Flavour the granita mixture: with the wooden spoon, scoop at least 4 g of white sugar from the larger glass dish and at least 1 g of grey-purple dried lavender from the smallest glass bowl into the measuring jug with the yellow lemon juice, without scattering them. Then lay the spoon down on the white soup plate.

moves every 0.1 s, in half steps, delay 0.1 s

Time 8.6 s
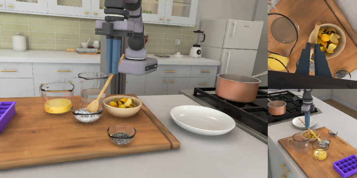C516 R483536429498600497585500447010e496464504

R500536502473500517500
R500538500473500517500
R503534506471500517500
R506528509469500520500
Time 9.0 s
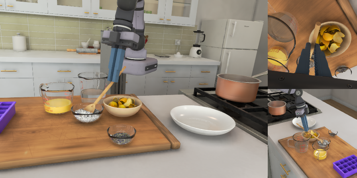C516 R483544430485596477585501447010e500452516

R508522513469500520500
R509518515473500517500
R508514511476500514500
R508512509478500512500
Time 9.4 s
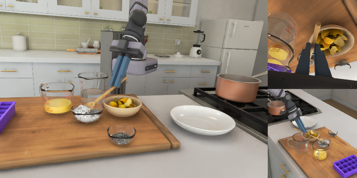C516 R484548432472586457585501447010e505446526

R505512507480500512500
R503510506482500511500
R503502504484500511500
R502492500485502509500
